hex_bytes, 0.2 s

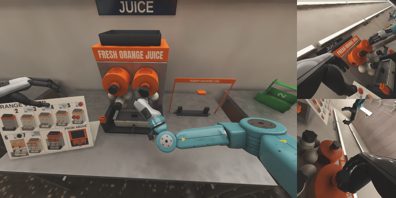R -20 279 375, 4 0 100, -76 -65 3, 37, tips 15 20 124, 24 72 125, 6 73 126. L -391 249 316, 37 82 44, -53 57 -62, 54, tips 15 -13 125, 23 -81 125, 6 -81 126. Base. Head 3 39. Camera 593, 0 63 77, 100 0 0

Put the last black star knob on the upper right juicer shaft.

80780485E800800800C5D80080080080080080080080080080080080080080080070A800800800800800800800800800800800800800800
